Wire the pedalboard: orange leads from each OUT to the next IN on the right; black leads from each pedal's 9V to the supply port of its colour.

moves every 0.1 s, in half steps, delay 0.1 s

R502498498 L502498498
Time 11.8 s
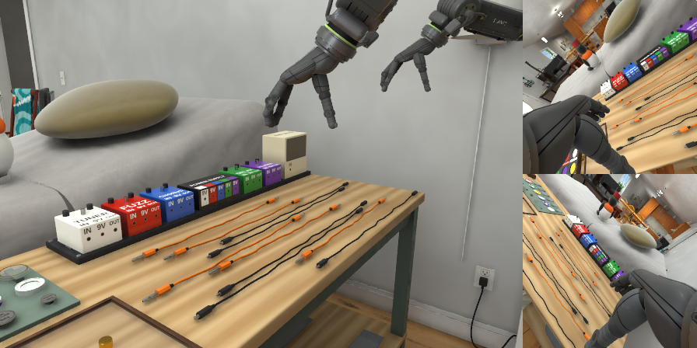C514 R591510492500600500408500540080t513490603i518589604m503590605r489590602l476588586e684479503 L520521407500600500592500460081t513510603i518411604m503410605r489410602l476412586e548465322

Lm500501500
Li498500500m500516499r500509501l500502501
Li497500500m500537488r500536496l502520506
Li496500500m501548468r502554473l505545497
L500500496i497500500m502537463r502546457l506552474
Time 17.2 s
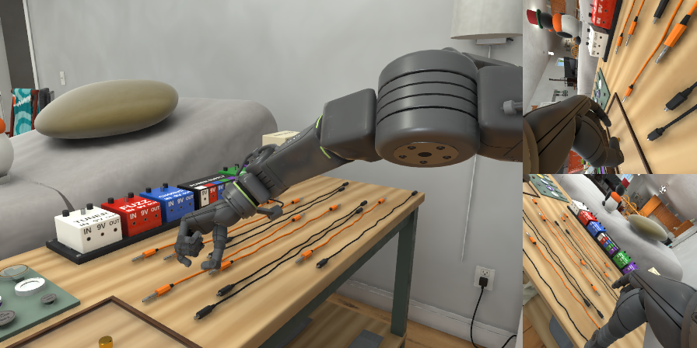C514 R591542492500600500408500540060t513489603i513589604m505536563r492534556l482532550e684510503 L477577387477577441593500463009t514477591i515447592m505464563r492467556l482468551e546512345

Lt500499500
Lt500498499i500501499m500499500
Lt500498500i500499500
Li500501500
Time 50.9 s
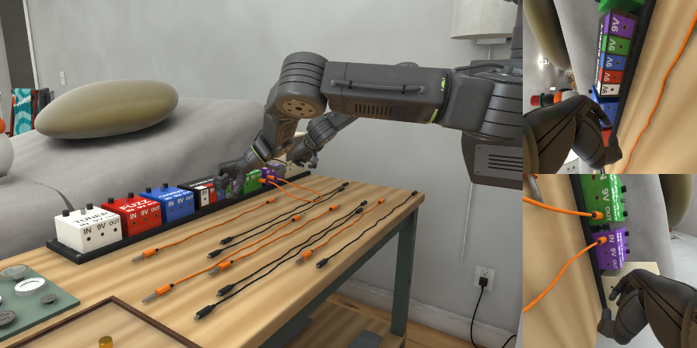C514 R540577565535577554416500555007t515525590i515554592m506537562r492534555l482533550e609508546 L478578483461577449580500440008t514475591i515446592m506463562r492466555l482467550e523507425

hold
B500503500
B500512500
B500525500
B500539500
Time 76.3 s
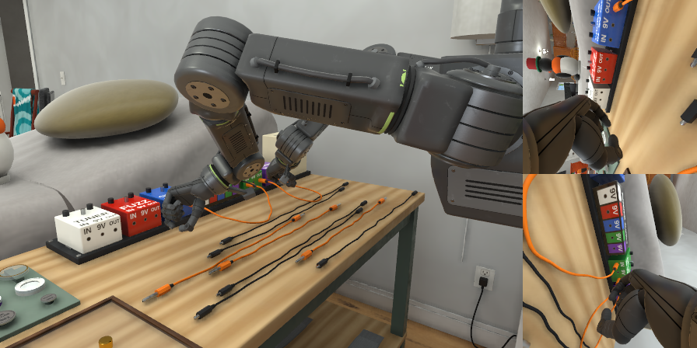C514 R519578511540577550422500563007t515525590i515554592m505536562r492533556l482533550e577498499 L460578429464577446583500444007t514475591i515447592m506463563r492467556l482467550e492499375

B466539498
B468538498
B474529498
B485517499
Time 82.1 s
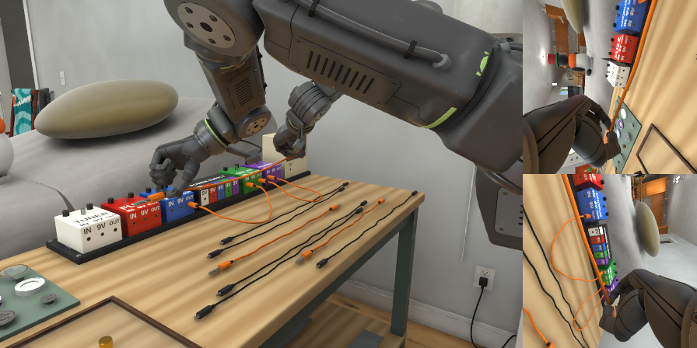C514 R523552487537576553418500558000t515531590i516546592m505537556r492535550l482534545e588479472 L462552404461577449579500439000t515470591i516455592m506463556r491465550l482466546e498483344

hold
L502498498
hold
hold
L502498500
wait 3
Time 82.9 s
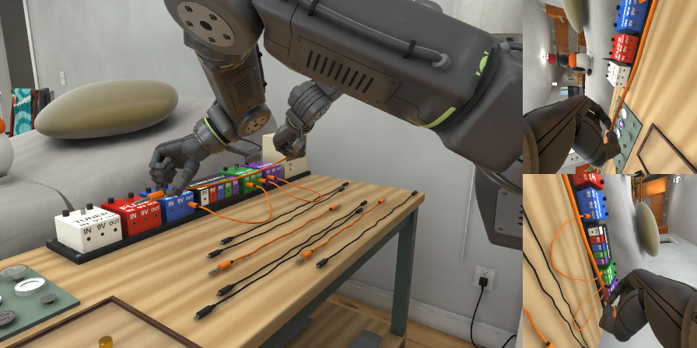C514 R523552487537576553418500558000t515531590i516546592m505537556r492535550l482534545e588479472 L462552404461577449579500439000t515470591i516455592m506463556r491465550l482466546e498482345

B502503500
B508513500
B517527500
B524539501
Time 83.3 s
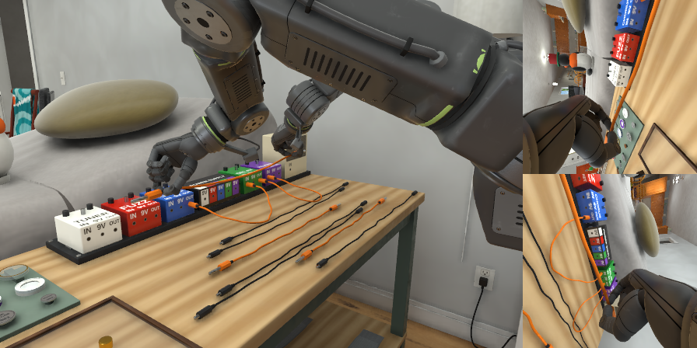C514 R522552487537577553418500558000t515531590i516546592m505537556r492535550l482534545e586479471 L461551404461576449579500439000t515470591i516455592m506463556r491465550l482466546e496482344

B529546501
B530548501
B528545501
B522536501
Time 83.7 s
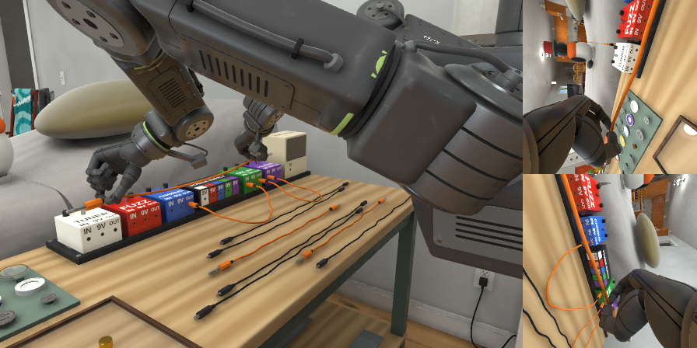C514 R500552479537576553418500557000t515531590i516546592m505537556r492535550l482534545e566479463 L439552396461577449579500439000t515470591i516455592m506463556r491465550l482466546e477483336

B515524500
hold
R510498505498500502500
hold
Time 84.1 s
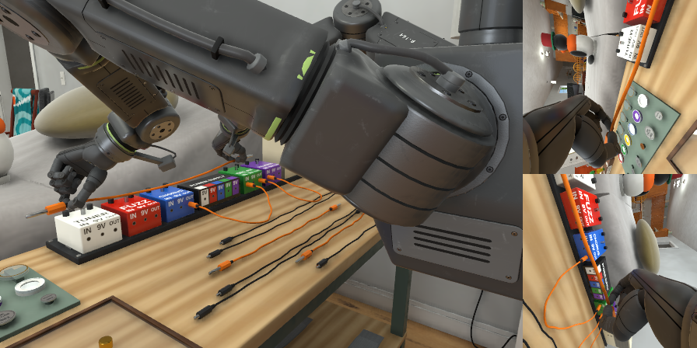C514 R488552474537576553418500558000t515531590i516546592m505537556r492535550l482534545e555478459 L427552390461577449579500439000t515470591i516455592m506463556r491465550l482466546e465482331

R504498500
hold
hold
hold
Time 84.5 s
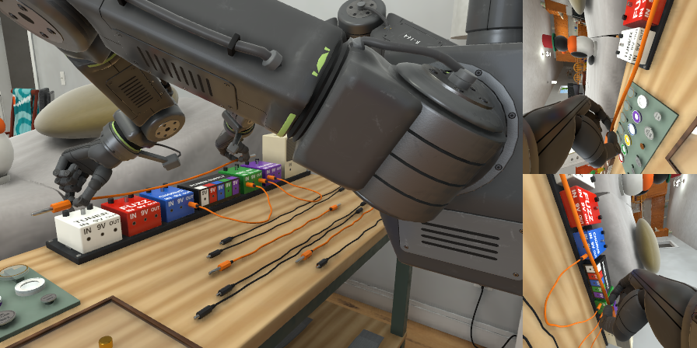C514 R490552474537577552418500557000t515531590i516546592m505537556r492535550l482534545e555479459 L429552391461577449580500439000t515470591i516455592m506463556r491465550l482466546e465482331

hold
R502498498500498500500 L506498502500502500500
R489498491500490500500 L509500517500510500500
R471500484500478500500 L513502533500522500500
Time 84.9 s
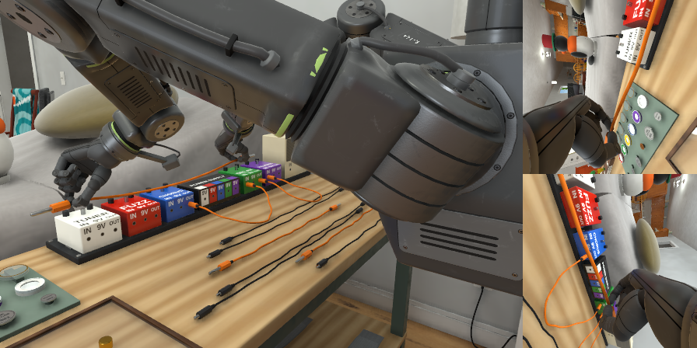C514 R489552474537577553418500557000t515531590i516546592m505537556r492535550l482534545e555479459 L429552391461577449579500439000t515470591i516455592m506463556r491465550l482466546e465482331

R458502477500468500500 L520504552500534500500
R450504472500460500500 L525508564500542500500
R448506472500454502500 L527512568500546500500
R448508472500452502500 L525518566500548500500
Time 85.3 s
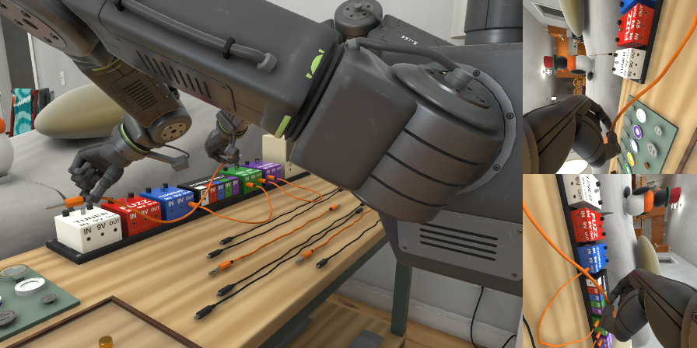C514 R483552471529577557411500545000t515531590i516546592m505537556r492535550l482534545e554480458 L431553398454576455569500428000t515470591i516455592m506463556r491465550l482466546e465483333

R450510472500452502500e499532518 L523522562502548500500
R452512474500452500500t500503498e502542526 L523526560502548500500t500496498i500503498e486536505
R456516476500452500500t500504498i501496498e505550533 L522530556502548500500i500504498e480550498
R457516481500452502500m500501499r500501499 L520534554500548500500t500495498e478558494
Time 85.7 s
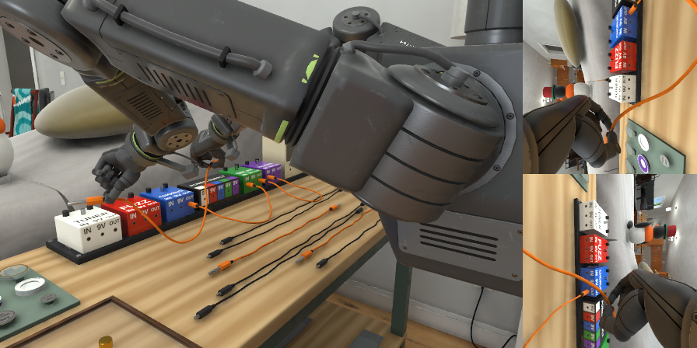C514 R473554467511577563401500516000t515531590i516546592m505537556r492535550l482534545e553483460 L435557411442576471544500410000t515470591i516455592m506463556r491465550l482466546e464486336

R459518481500452502500i501495497l500501499 L516536549502548500500i501505497m500500499r500500499l500500499
R461518483500452502500m500501498r500501498 L514538547502548500500m500500498r500500498
R463520483500452502500 L513538543502550500500
R467522485500452502500l500500499 L511540541500550500500l501499499
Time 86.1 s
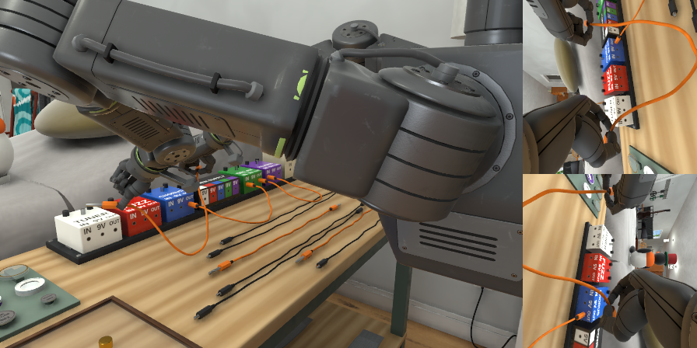C514 R465557464493577564401500489000t515531590i516545592m505538555r492536549l482534544e554489464 L437563420437576488519500402000t514470591i516455592m506463555r491465549l481466545e461494335

R469522488500452500500 L509542537500550500500
R471522492500452500500e505536516 L507542535502548500500
R470522494500452500500 L505544533502548500500
R472524494500454502500 L502542530502548500500
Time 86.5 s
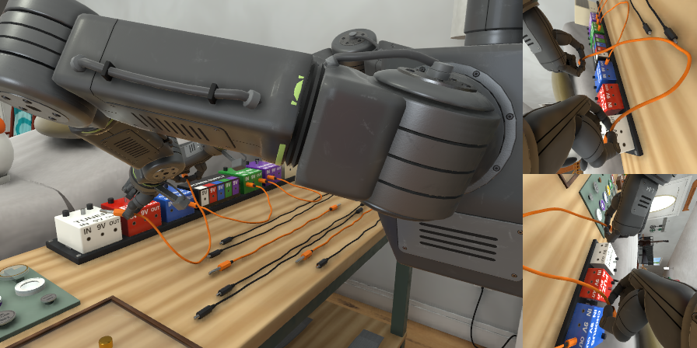C514 R460561462478577561406501466000t515531590i516545592m505538554r492536548l482534544e555493466 L438569426436576503494499400000t514470591i516455592m506463554r491465548l482465544e460499335

R474524496500454502500e492520501 L500542528500548500500
R478524498500452500500e486512495 L500540526500548500500
R478524498500452502500e470486474 L498538524500548500500
R478520502500454504500e448456442 L496534520502546500500
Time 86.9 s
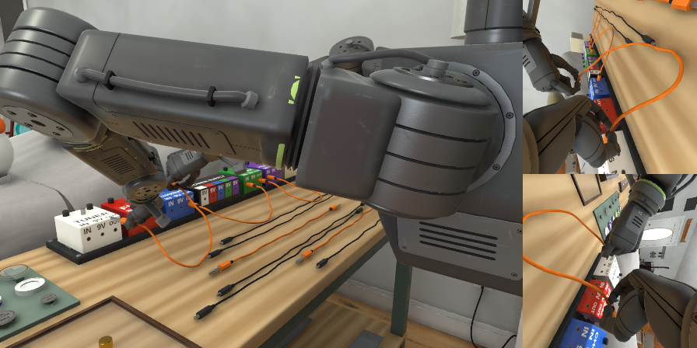C514 R454566461462577551421501439000t515531590i516545592m505538554r492536548l482534544e554497467 L438577433440576522465499406000t514470591i516455592m506463554r491465548l482465544e460503337

R480512504500460504500e450462444 L495528516502542500500
R488508505500466502500i501497498e465486463 L493522510500536498500
R494512504500474498500t500503499m500499501r500500501l500500501e477512484 L493520510500526500500t500496498i500503498
R491520507i500497499m500499502r500499502e479526490 L491522513500516500500t500497498m500500501r500500501l500501501
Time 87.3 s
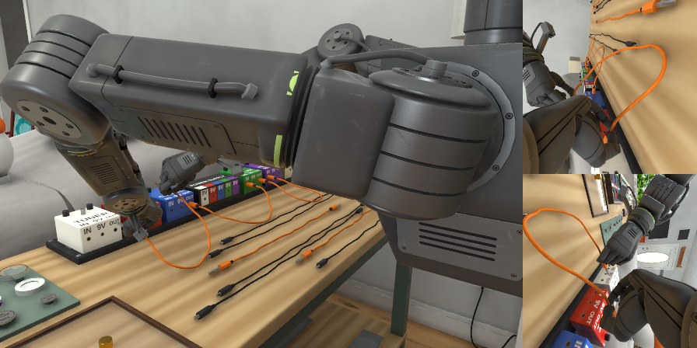C514 R450568461449576541436499423000t515531590i516546592m505538554r492536548l482534544e548492460 L437582436447576536444500417000t514470591i516455592m506463554r491465548l482465544e461503342

R487518509l501500502e481528492 L491520515m500500502
R490512505m500500502e484522495 Lr500500502
Re490514497 L498506504l501500501
R502500498500500500500
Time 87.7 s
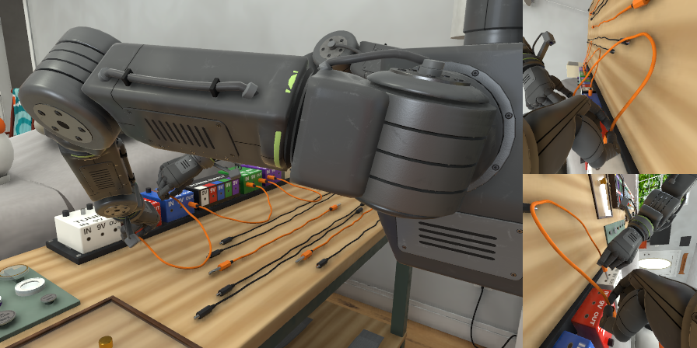C514 R448571463448576539440500420000t514531590i516546592m505537556r492535550l482534546e545495459 L436585438449576539440500420000t514470590i516455592m506463556r491465550l482466545e462506347

hold
R502498498
hold
L498500500496500496500
L496500500495502492500
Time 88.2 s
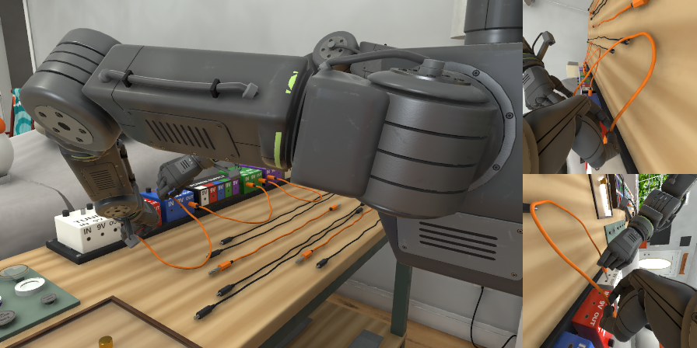C514 R448571463448576539440500420000t514531590i516546592m505537557r492535550l482534546e545495459 L436585438448576539440500420000t514470590i516455592m506463556r491465551l482466546e462506347

L494500502493504489500
L496498502493504491500e514494531
L494498502
L494498504
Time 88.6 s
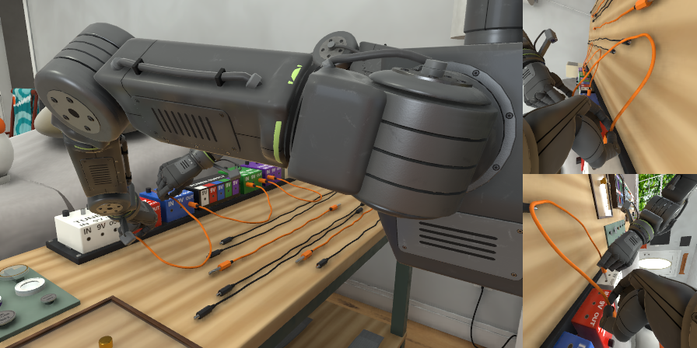C514 R448571463448576539440500420000t514531590i516546592m505537557r492535550l482534546e545496459 L435586438453580537438500421000t514470590i516455592m506463556r491465551l482466546e464504351

L492500503
L492500505
L494500506
L494498506
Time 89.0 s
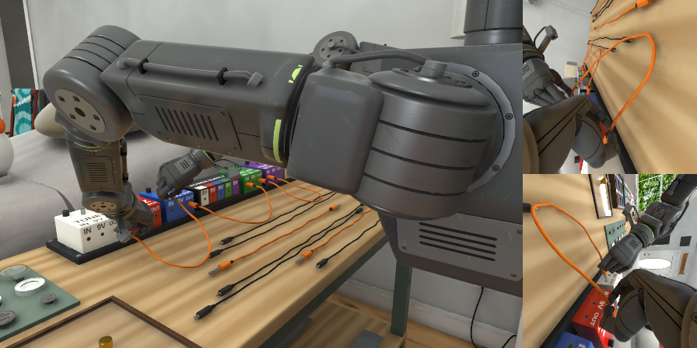C514 R448571463448576539440500420000t514531590i516546592m505537557r492535550l482534546e545495459 L434586439454581536438500421000t514470590i516455592m506463556r491465551l482466546e465504353

L496498504
hold
hold
hold
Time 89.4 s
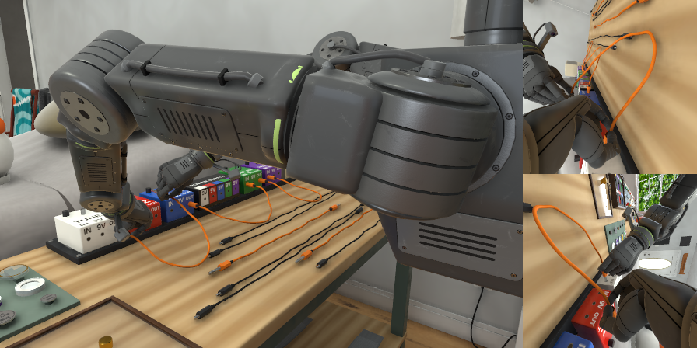C514 R448571463448576539440500420000t514531590i516546592m505537557r492535550l482534546e545495459 L432586440454581536438500421000t514470590i516455592m506463556r491465551l482466546e465505354

L496498504
L489498507
L485498511
L481498513
L479498516
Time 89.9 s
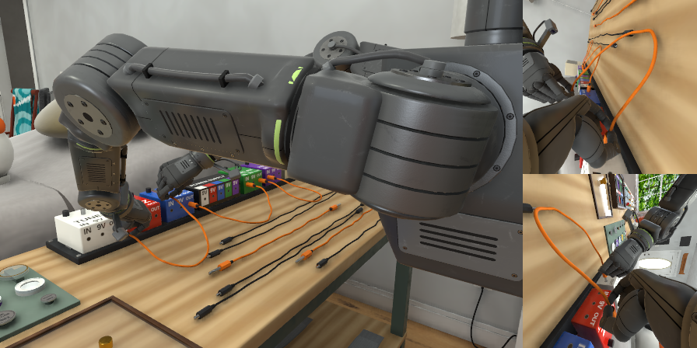C514 R448571462448576539440500420000t514531590i516546592m505537557r492535550l482534546e545496459 L431586441454581536438500421000t515470590i516455591m506463556r491465551l482466546e466506355

L479500516t500496499
L477498516i501504498
L473498516t499495499r500500499
Li501505499m500500499l500500499
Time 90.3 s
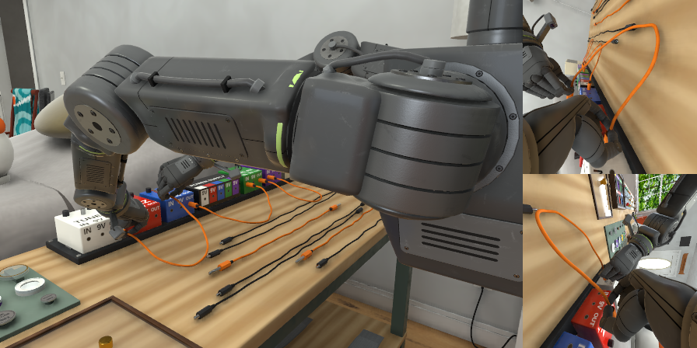C514 R448571462448576539440500420000t514531590i516546592m505537557r492535550l482534546e545496459 L429586443454581536438500422000t516470589i516455591m506463556r491465551l482466546e467509358

Lr500500498
L496496500m500500498
L502496494l500500499e493502489
L507496492e491498483
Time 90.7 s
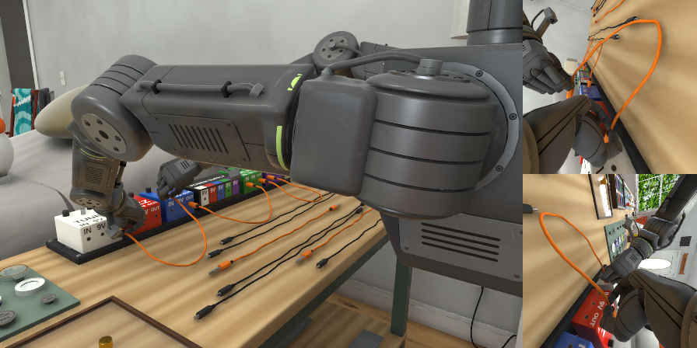C514 R448571462448576539440500420000t514531590i516546592m505537557r492535550l482534546e545496459 L427586444454581536438500422000t517470590i517455591m506463555r491465549l482466545e467511359

L509498491e489502483
Le495502490
Li500504498
Lm500500501
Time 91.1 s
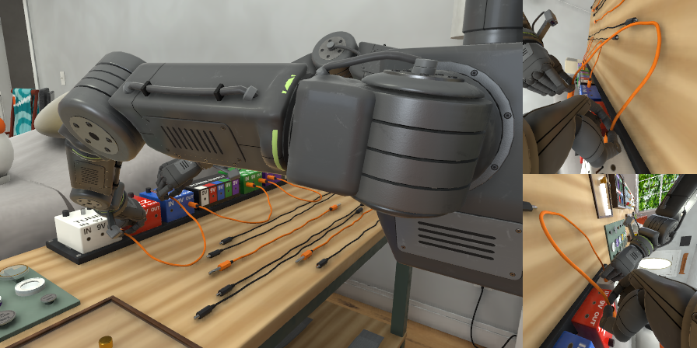C514 R448571463449576539440500420000t514531590i516546592m505537557r492535550l482534546e545495459 L428586444454581536438500421000t515469591i516455592m506463554r491465549l482466544e465511356

hold
Li501505497
hold
L506498496i501504497l500500501
Lt500499499i500499499m499500503r500500502l501501503
L508496495t500504499i499494499m499500505r500501505l500501503
L508492495t501505500i499493500m500501506r500500504l501502503
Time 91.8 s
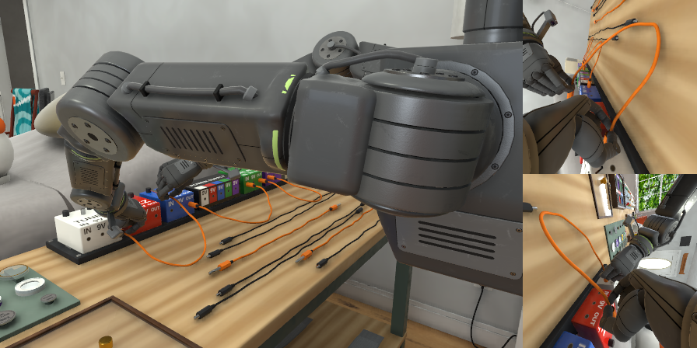C514 R448571463448576539440500420000t514531590i516546592m505537557r492535550l482534546e545495459 L428586443454581536438500421000t514469591i516454592m506463555r491465549l482466544e465510356

R501500490 L509480493t501505500i499493500m500500502r500500503l501501502e497490486
R496502476 L509458489502498502500i499497500m500500502r500500502l501501502e490476473
R490512451 L508440477504498504500t500501500m500500502e487458459
R482524424500498500500 L501428462506498506500m500500502l500500501
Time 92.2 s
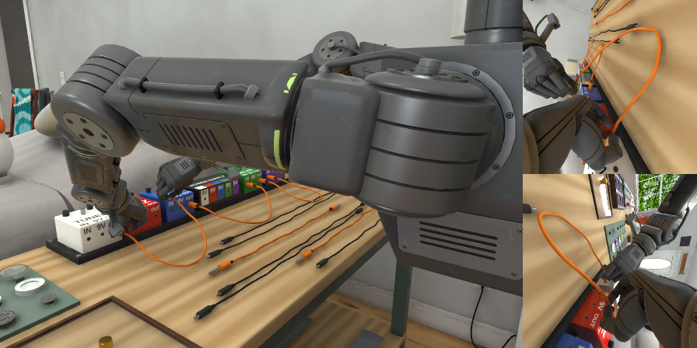C514 R448572461448576539440500420000t514531590i516546592m505537557r492535550l482534546e545496459 L429584442453581536438500421007t515474590i515447592m505464560r492465553l483468548e464508354

R478544416 L488434445506498506500r500500501
R478560428 L473450434506498506500l500499501
R484564453 L465470435
R490556475 L466486447502498502500
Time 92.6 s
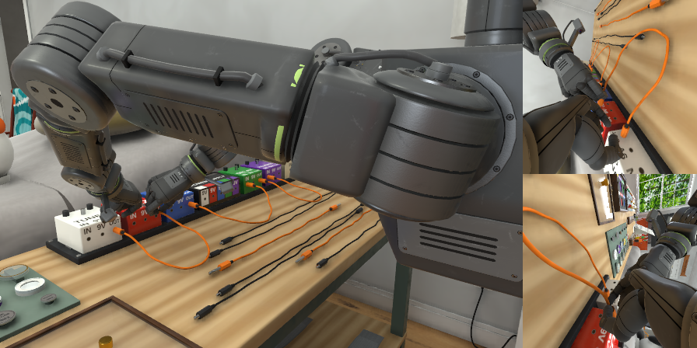C514 R444577450448576538440500420000t514531590i516546592m505537557r492535550l482534546e540500456 L427573435450578538440500420007t515475590i515447592m505464562r492466555l482468549e462500343

R495538490 L477494464r500501501
hold
L499498492
hold
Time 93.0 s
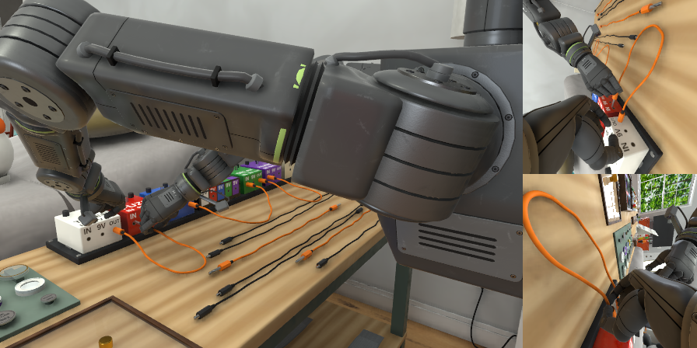C514 R442585447448577538440500420000t514531590i516546592m505537557r492535550l482534546e538508455 L423572428449577538440500420007t515475590i515447592m505464562r492466555l482467550e460499337

hold
hold
R502500500496500496500
R502500502495500492500
R500498504493500491500
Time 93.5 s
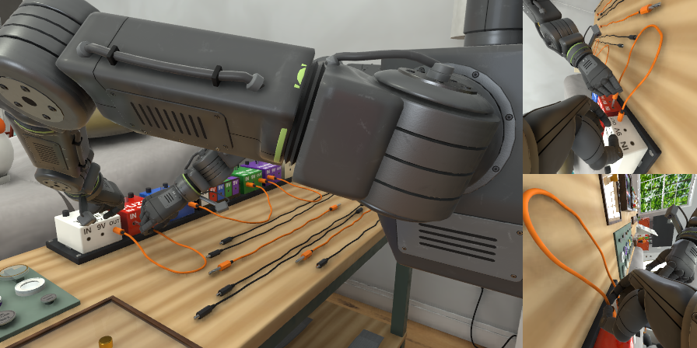C514 R442586447449577538441500420000t514531590i516546592m505537557r492535550l482534546e538508455 L422572428449577538440500420007t515475590i515447592m505464562r492467556l482467550e460499337

R498498504495502492500e484494477
R498498504
R496498506
R493498508
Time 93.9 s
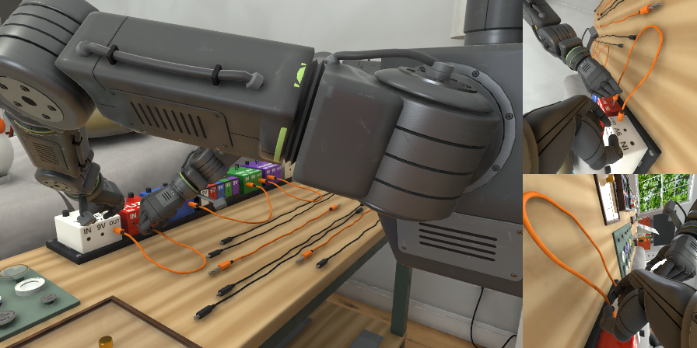C514 R442586447453580536440500420000t514531590i516546592m505537557r492535550l482534546e536506451 L422572428449577538440500420007t515475590i515447592m505464562r492467556l482467550e460499337

R491498507
R491498507
R491498507e496518496
Re496516498
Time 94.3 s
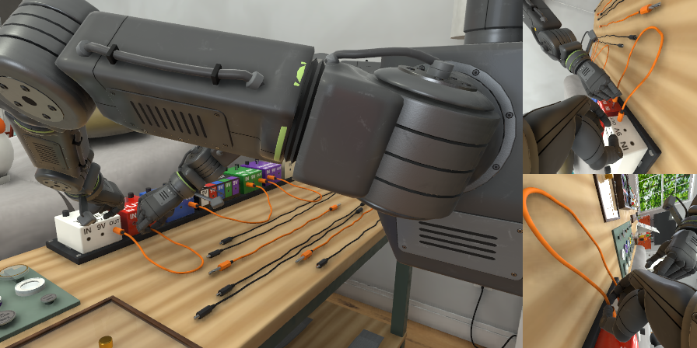C514 R440586448453581536440500420000t514531590i516546592m505537557r492535550l482534546e534507449 L422572428449577538440500420007t515475590i515447592m505464562r492467556l482467550e460499337

hold
hold
hold
R498498504
R491498509
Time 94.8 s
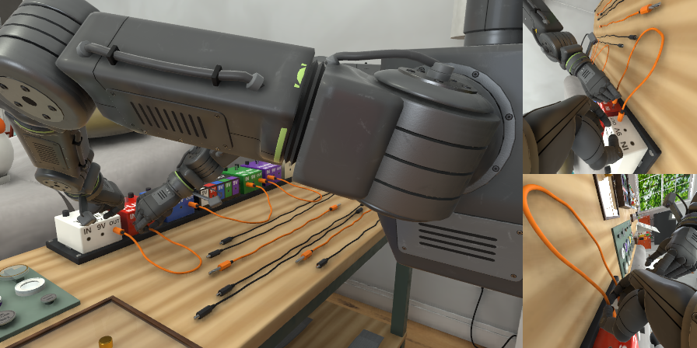C514 R439586449453581536440500420000t514531590i516546592m505537557r492535550l482534546e534508450 L422572428449577538440500420007t515475590i515447592m505464562r492467556l482467550e460499337

R485498513
R483498515
R481500517
R481498517
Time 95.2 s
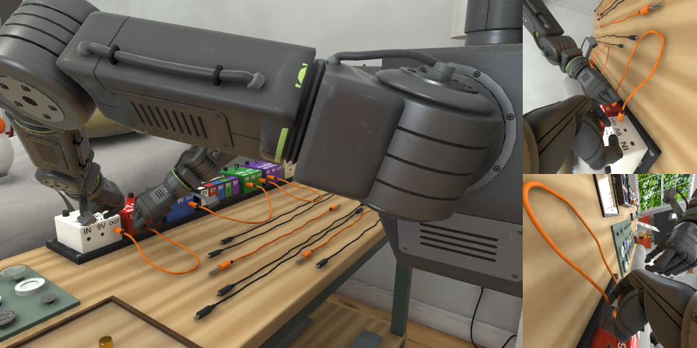C514 R437586451453581535440500420000t515531590i516546592m505537557r492535550l482534546e533510448 L422571428449577538440500420007t515475590i515447592m505464562r492467556l482467550e460499337

R479498518500500500500i501496498
R478498520t500504498m500500499
Rt500505498i501496498r499501499l500500499
Rm500500498
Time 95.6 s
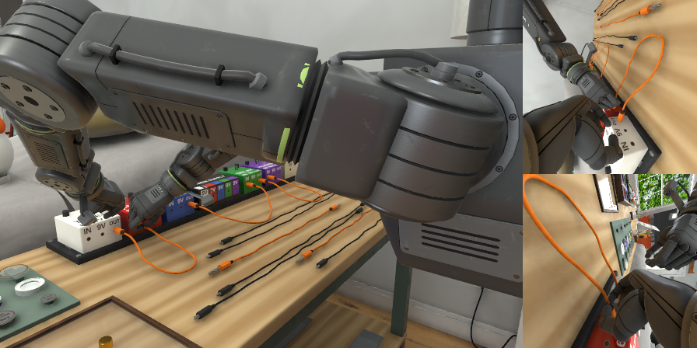C514 R434586453453581535440500420000t516530590i516545591m505537557r492535550l482534546e531514445 L423571427449577538440500420007t515475590i515447592m505464562r492467556l482467550e460499337

R502496504i500496499r500501498
R508496501l500500499e507496515
R510496497r500500499
R512496495 L502498500
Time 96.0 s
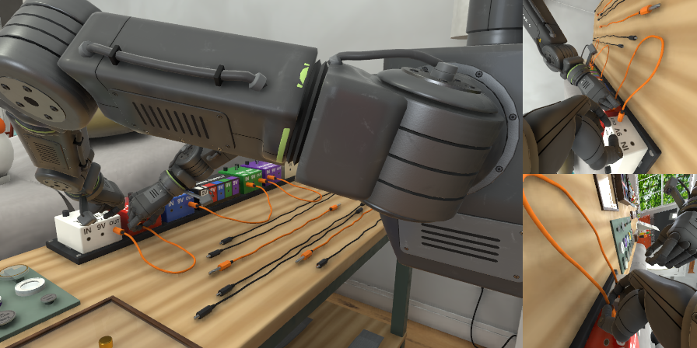C514 R434586453453581535440500420000t516530590i516545591m506537555r492536549l482534545e531515445 L423571427449577538440500420007t515475590i515447592m505464562r492467556l482467550e460499337

hold
Rt500504499i501497498
Rt500503499m500500501r500500501l500500501
Ri501496498
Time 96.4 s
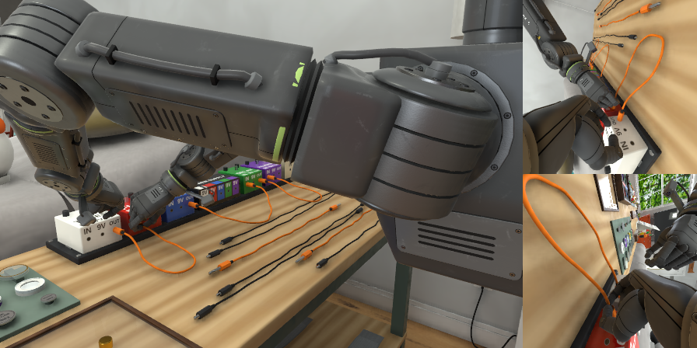C514 R434586453453581536440500420000t515530590i516546592m506537555r491535548l482534544e532513447 L422572428449577538440500420007t515475590i515447592m505464562r492467556l482467550e460499337

Rt501504498
Rt501505498i501495497
R506498496t501504498i501496497
Rt501500499i500501499m500500503r500500502l500500501 L504498498
R508496495t500496499i498506499m500500505r500498505l501498504 L506496498
R508494495t500495500i498508500m500500506 L506492496
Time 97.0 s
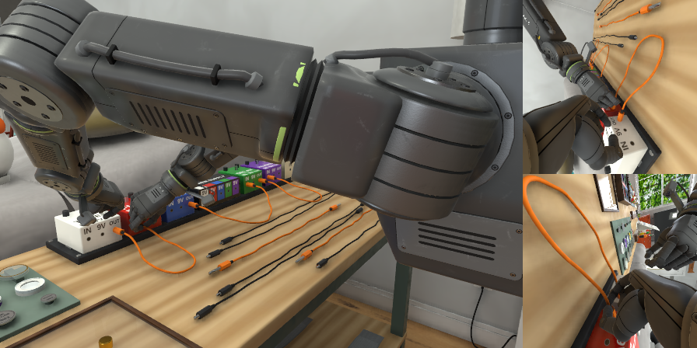C514 R435586452453581536440500420000t514530591i516546592m506537556r492535550l482534545e532513448 L422572428449577538440500420007t515475590i515447592m505464562r492467556l482467550e460499337

R510486497500500506500t500495500i499507500r500499504 L506494496506500502500
R510478501501500516500t500497500 L504498496515500507500
R515468507502504526500t500499500i500501500l500500501 L506502494523496510500
R525460514504512528500 L509498493527486512500
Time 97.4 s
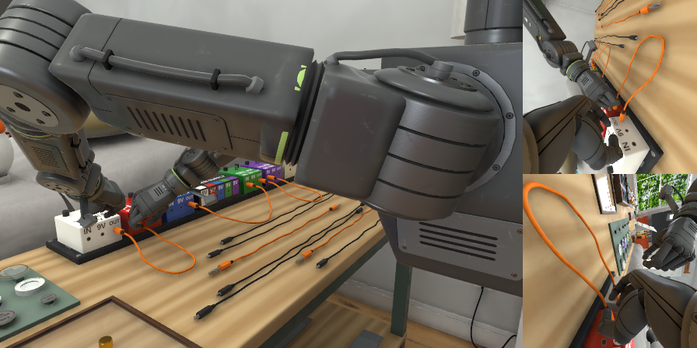C514 R436584452450579536440498420007t514525590i515554592m506537562r492534555l482532549e534512450 L423571427447574542440503420007t515475590i515447592m505464562r492467556l482467550e460500334

R533456519502522526500 L511494491525474508500
R538460521500530520500 L513492491520464504500
R540466523497536514500e543486539 L513494491514458499500
R544474526495540510500e534480529 L513496491510454497500
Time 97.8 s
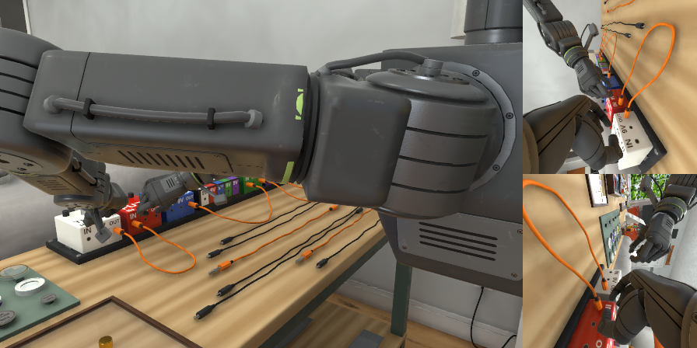C514 R441577455444571543431490428007t514525590i515554592m506537562r492534555l482532550e544511461 L424570426439566542452511413007t515475590i515447592m505464562r492467556l482467550e457508325

R548478532494542506500 L513498491507452492500
R551482536494542502500 L511498491505452492500
R557484541494542500500 L513498489503452490500
R563488547494542498500e536488525 L513500489501452490500
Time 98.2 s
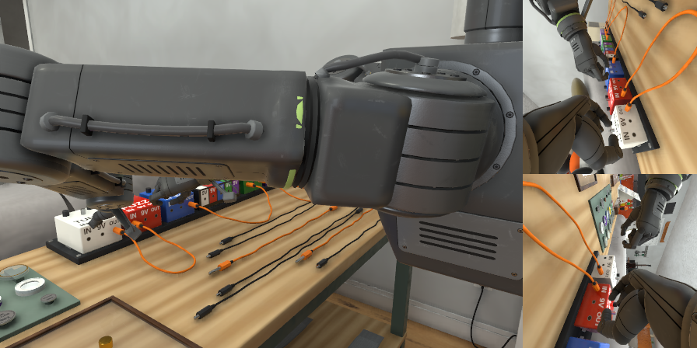C514 R448574461453571553417485446007t514525590i515554592m506537562r492534555l482532550e549507466 L425570424432568527478516404007t515475590i515447592m505464562r492467556l482467550e457510323

R568490549494542496500e542498529 L515500489499452490500
R572492556492542493500e544500530 L515500489497452490500
R578494560493542491500e548500530 L515502487495452490500
R581496563495542492500e548500528 L513502485493452489500
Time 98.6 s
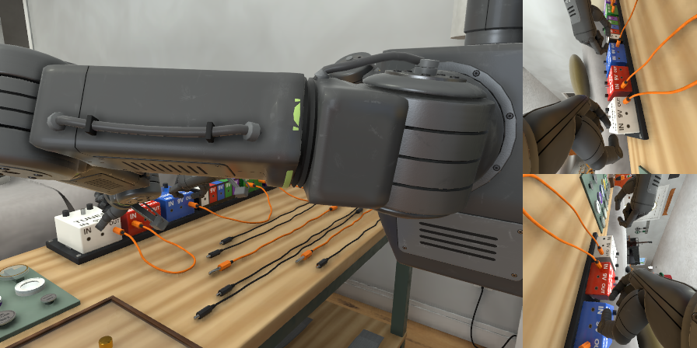C514 R460572469468574560406486468007t514525590i515554592m506537562r492534555l482532550e556505470 L427571422431572508505516402007t515475590i515447592m505464562r492467556l482467550e457510326

R587498567497542490500 L515504483493452491500
R591500571497542490500e554500526 L515506483491452491500
R596502576497542490500e562510529 L518506481491452491500
R600504580497542490500 L518508479491452491500
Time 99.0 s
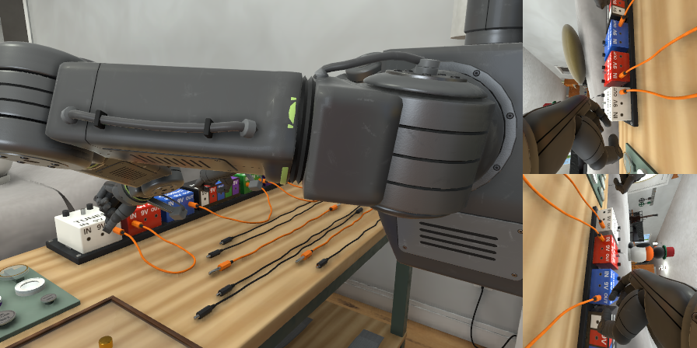C514 R474572480487577563401490491007t514525590i515554592m506537562r492534555l482532550e565504475 L429572418436576487533511406007t515475590i515447592m505464562r492467556l482467550e458510332

R606508583497540488500 L518508479492454493500
R606508583499540490500 L518510477492456493500e510500547
R608510583499538490500e573518520 L516510477492456495500e512488547
R608510583501536492500 L516512477492458495500e516480551
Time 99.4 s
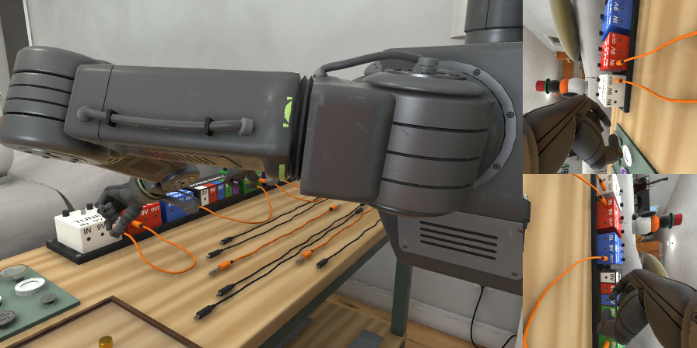C514 R492574494506578562401496514007t514525590i515554592m506537562r492534555l482532550e577506479 L432574414445577468556505417007t515475590i515447592m505464562r492467556l482467550e459510339

R610512585500536494500 L516512477494458496500e518476552
R610512585500534494500 L518512477494460498500e522470554
R604512580500532496500 L516510477496464498500e526460554
R597512572502528496500e564522505 L514510477496468500500e526464550
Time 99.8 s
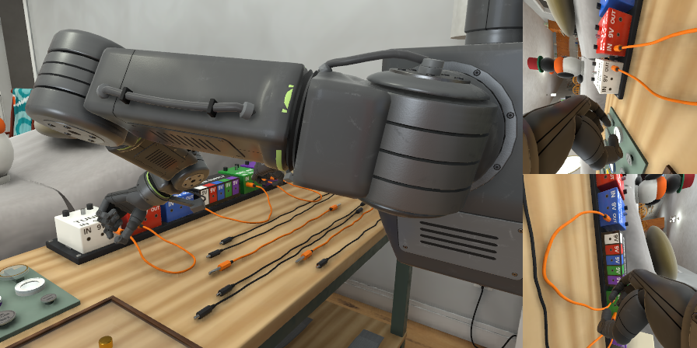C514 R510576508520578559406499533007t514525590i515554592m506537562r492534555l482532550e590508482 L435576410456577454574501433007t515475590i515447592m505464562r492467556l482467550e462506347

R580510560502524498500e556526502 L512508479498474500500e525468544
R561508545502518498500 L509506485500480500500e518482531
R540504527 L507504489500486500500e512488521
R521500512 Le507496513
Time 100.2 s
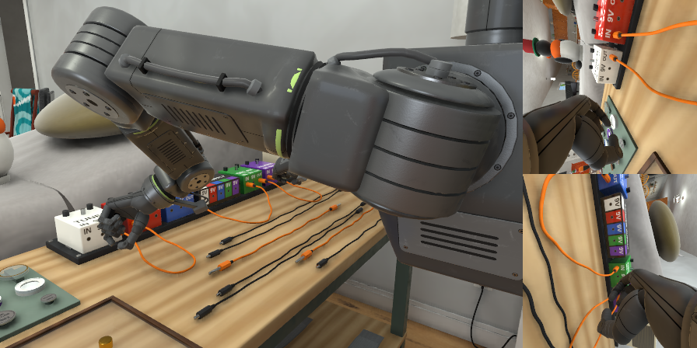C514 R523578517528577557410500544007t514525590i515554592m506537562r492534555l482532550e600512482 L437577408463577447582501443007t515475590i515447592m505464562r492467556l482467550e466500354

hold
R502498498500502500500
hold
hold
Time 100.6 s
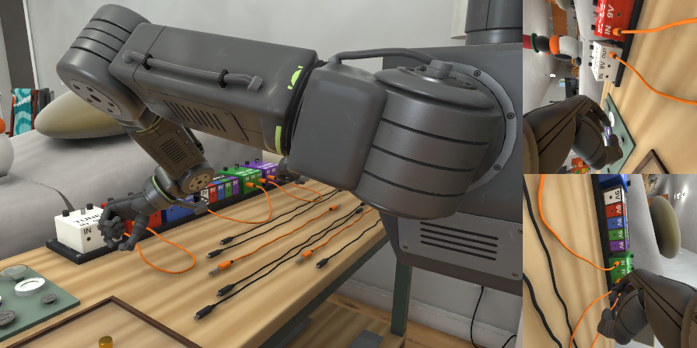C514 R525578519530577556411500546007t514525590i515554592m506537562r492534555l482532550e602512482 L437578407465577446584501446007t515475590i515447592m505464562r492467556l482467550e467499355

R500498498 B500499500
B499494500
B498484500
B497472500
